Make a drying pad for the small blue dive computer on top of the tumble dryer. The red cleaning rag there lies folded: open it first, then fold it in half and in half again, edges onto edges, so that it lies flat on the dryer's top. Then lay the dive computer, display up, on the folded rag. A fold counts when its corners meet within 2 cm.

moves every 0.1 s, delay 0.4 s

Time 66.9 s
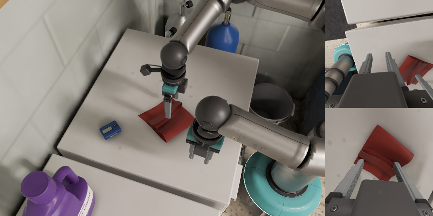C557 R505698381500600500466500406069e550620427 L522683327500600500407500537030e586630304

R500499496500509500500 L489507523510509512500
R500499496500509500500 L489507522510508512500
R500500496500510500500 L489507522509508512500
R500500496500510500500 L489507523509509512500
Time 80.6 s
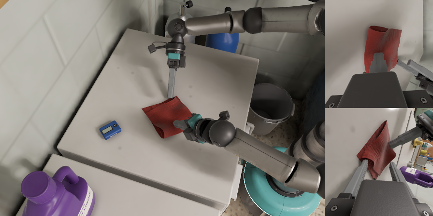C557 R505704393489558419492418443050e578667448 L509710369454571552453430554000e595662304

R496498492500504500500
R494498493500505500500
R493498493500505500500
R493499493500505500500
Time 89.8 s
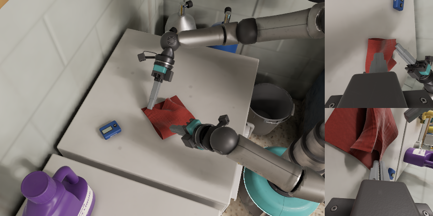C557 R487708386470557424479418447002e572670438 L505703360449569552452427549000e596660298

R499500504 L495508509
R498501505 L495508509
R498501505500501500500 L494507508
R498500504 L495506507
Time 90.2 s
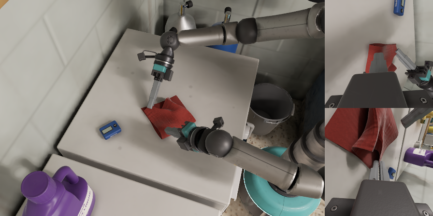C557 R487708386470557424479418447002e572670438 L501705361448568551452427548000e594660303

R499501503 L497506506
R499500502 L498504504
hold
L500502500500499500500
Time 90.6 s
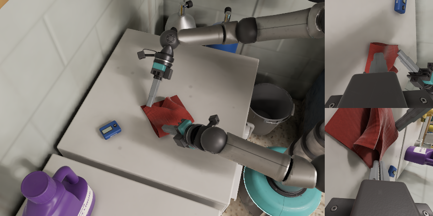C557 R486708388469557424478418447002e572669438 L499709364448568551452427548000e593660309

hold
hold
R500495501500501500500
R500490502
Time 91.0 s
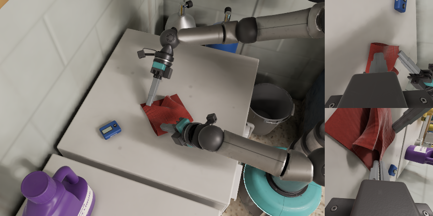C557 R486708389468557424478418447002e572669438 L498710366447568551452426548000e592659312

R501487501500501500500
R502487500
R503487499
R503488498
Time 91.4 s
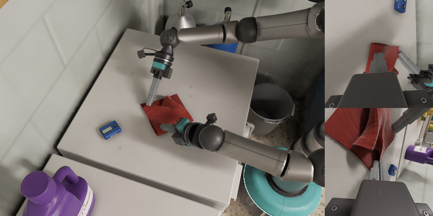C557 R486707390468557425478418447002e572669439 L498710366447567551452426547000e592659312

R502493498
hold
hold
hold
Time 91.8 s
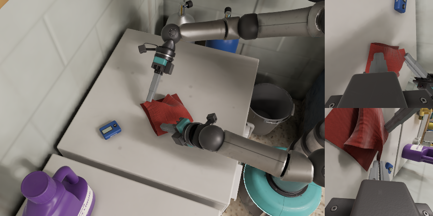C557 R487701389467557425477418447002e574668442 L498710366447567551452426547000e592659312

R500502503500499500500
R500504506500497500500
R500505507500497500500
R500506506500497500500
R499507505
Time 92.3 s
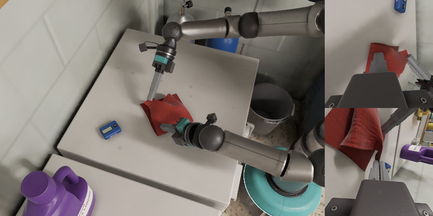C557 R487700389467557425477418447002e574667442 L498710366447567551452426547000e592659312

R498508504
R497509503
R497509502
hold
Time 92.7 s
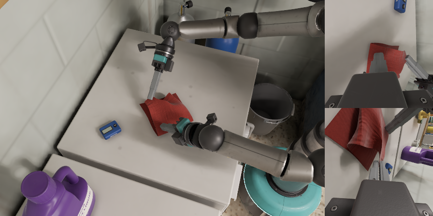C557 R487702392470557423479418447002e572667441 L498709366447567551452426547000e592659312

hold
hold
R498503501
R497505500
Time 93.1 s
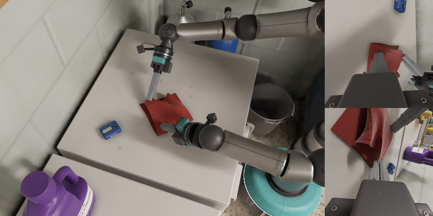C557 R486706393471557423480418447002e571668439 L498710366447567551452426547000e592659312

R496505499500501500500
R496505499
R498503500501501500500
hold
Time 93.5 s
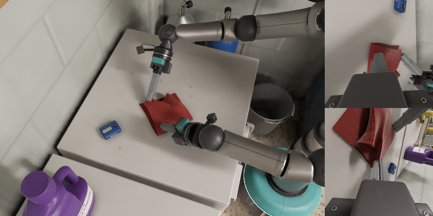C557 R486707393471557423480418447002e571668439 L498710366447567551452426547000e592660312

hold
hold
hold
R499499501500500500511
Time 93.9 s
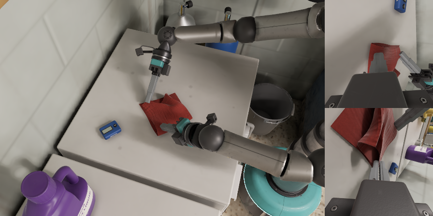C557 R485709393470558424479418446002e570668437 L498710366447567551452426547000e592660312

R498498503500501500500
R499498508500502500500
R501499514500503499500
R503495516502504496500
R505492514505505492500
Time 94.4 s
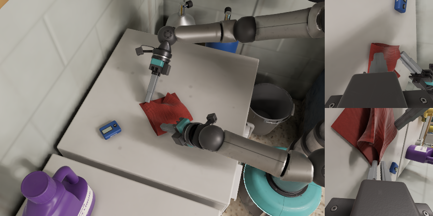C557 R484708393469557424479418447013e570668438 L498710366447567551452426547000e592660312

R505491510508504488500
R505491506509504486500
R504490503510504485500
R505491503510505485500
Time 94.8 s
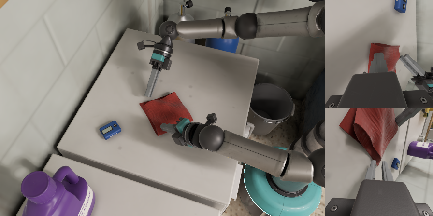C557 R486706399468562428471421445013e572666442 L498710366447567551452426547000e592660312

R505492503511505485500
R505493502511505486500
R505493501511506487500
R506494500511507487500
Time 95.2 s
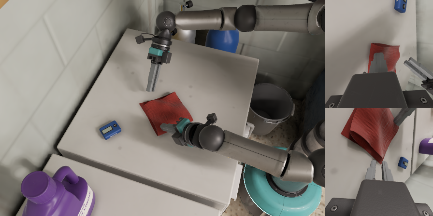C557 R488702401478577440452438438013e568659443 L498710366447568551452426547000e592660312

R506496498512508488500
R506498496512510489500
R507500494512511491500
R508501494512511492500
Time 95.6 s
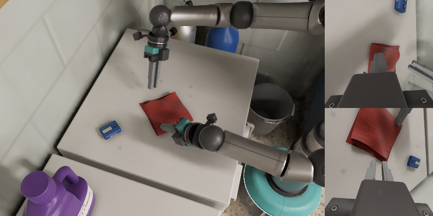C557 R490699402488587453437457435013e563655440 L498710366447568551452426547000e592660312

R508502493512511493500
R507502493512512493500
R507502493513512493500
R507502493512511494500
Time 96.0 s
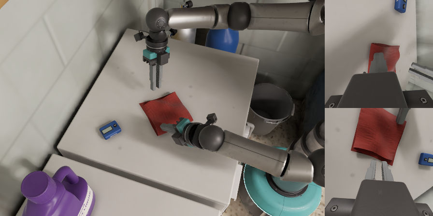C557 R493698400497596472421481442013e559652435 L498710366447568551452426547000e592660312

R505501495508507497500
hold
hold
hold
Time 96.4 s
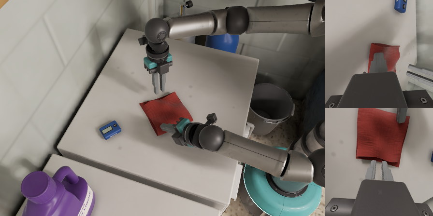C557 R495699398502599488412496453013e556652430 L498710366447568551452426547000e592660312

R501503484497500498500
R502505468494500497500
R503506460493500497500
R503507463494500497500
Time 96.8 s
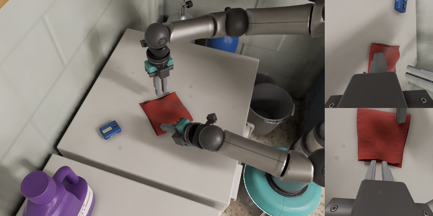C557 R496699397503600493410500457013e555652428 L498710366447568551452426547000e592660312

R501511474496500498500
R498516485497500499500
R495517497
R494515504
